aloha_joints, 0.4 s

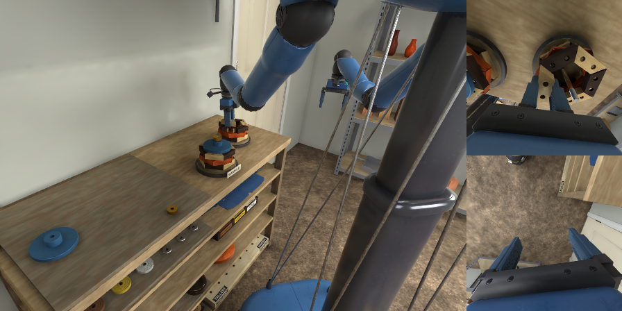R joints 5 37 75 0 -112 23, 636 -261 190, 0 0 -100, 46 89 0, 94. L joints 4 40 57 3 -99 -128, 649 242 114, -5 -6 -100, 82 -57 0, 25. Torso joints 728. Base. Camera -510 489 613, 85 -20 -49, -20 -98 5
[0.070, 0.697, 0.987, 0.060, -1.733, -2.240, 0.27, 0.080, 0.653, 1.308, -0.001, -1.959, 0.399, 1.00, 0.728, 0.000, 0.000, 0.000]

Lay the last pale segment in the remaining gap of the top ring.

[0.065, 0.671, 1.033, 0.072, -1.743, -2.114, 0.00, 0.081, 0.652, 1.308, 0.000, -1.958, 0.399, 1.00, 0.728, 0.000, 0.000, 0.000]
